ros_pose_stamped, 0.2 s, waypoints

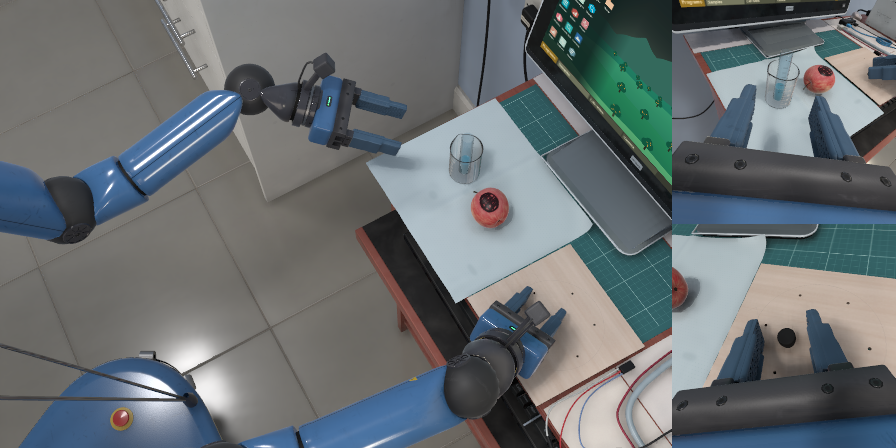R 774 -205 29, 78 32 -54, 38 -92 0, 45. L 725 123 107, 75 -58 -31, -61 -79 0, 55. Camera 397 -495 1188, 15 43 -89, 88 -47 -8
right_pose: {position: {x: 0.7739, y: -0.2051, z: 0.0294}, orientation: {x: -0.861, y: -0.172, z: -0.469, w: 0.094}}
right_gripper: {position: 0.0450}
left_pose: {position: {x: 0.7246, y: 0.1227, z: 0.1070}, orientation: {x: 0.764, y: -0.263, z: 0.558, w: 0.189}}
left_gripper: {position: 0.0554}

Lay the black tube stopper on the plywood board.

right_pose: {position: {x: 0.7634, y: -0.2095, z: 0.0490}, orientation: {x: -0.861, y: -0.172, z: -0.469, w: 0.094}}
left_pose: {position: {x: 0.7249, y: 0.1226, z: 0.1064}, orientation: {x: 0.764, y: -0.263, z: 0.557, w: 0.189}}
